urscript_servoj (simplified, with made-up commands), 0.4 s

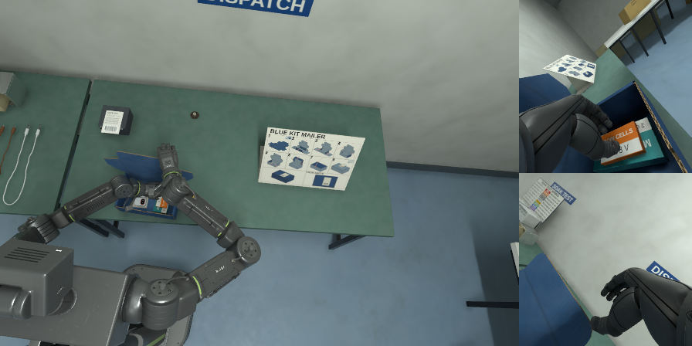R joints 43 43 -53 122 17 -52 46, 547 -71 1130, 47 24 -85, 76 39 53, 34, tips 13 16 104, 17 63 105, 3 64 105, -10 64 102, -23 65 92. L joints 28 17 -54 82 57 -47 -36, 466 -41 867, 5 -15 -99, -31 94 -15, 20, tips 13 -19 105, 17 -54 106, 4 -51 106, -10 -54 103, -23 -54 91. Torso joints 862. Base. Camera 108 -350 2227, 37 -6 -93, 14 -98 12
right: servoj([0.7504, 0.7568, -0.9322, 2.1345, 0.2965, -0.9130, 0.8103])
right: rq_move(146)
right: set_thumb([0.013, 0.016, 0.104])
right: set_index([0.017, 0.063, 0.105])
right: set_middle([0.003, 0.064, 0.105])
right: set_ring([-0.010, 0.064, 0.102])
right: set_little([-0.023, 0.065, 0.092])
left: servoj([0.4880, 0.3028, -0.9382, 1.4386, 0.9973, -0.8206, -0.6243])
left: rq_move(190)
left: set_thumb([0.013, -0.019, 0.105])
left: set_index([0.017, -0.054, 0.106])
left: set_middle([0.004, -0.051, 0.106])
left: set_ring([-0.010, -0.054, 0.103])
left: set_little([-0.023, -0.054, 0.091])
set_torso([0.862])
set_base([0.000, 0.000, 0.0000])

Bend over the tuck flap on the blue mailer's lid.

right: servoj([0.7259, 0.6432, -0.9354, 2.0809, 0.1579, -0.9252, 0.8421])
right: rq_move(145)
right: set_index([0.018, 0.062, 0.105])
right: set_ring([-0.010, 0.063, 0.102])
right: set_little([-0.023, 0.066, 0.092])
left: servoj([0.4882, 0.3013, -0.9386, 1.4364, 0.9977, -0.8197, -0.6256])
left: rq_move(236)
left: set_thumb([0.013, -0.029, 0.105])
left: set_index([0.017, -0.047, 0.106])
left: set_middle([0.004, -0.048, 0.106])
left: set_ring([-0.010, -0.047, 0.103])
left: set_little([-0.023, -0.050, 0.091])
set_base([0.000, 0.000, 0.0002])
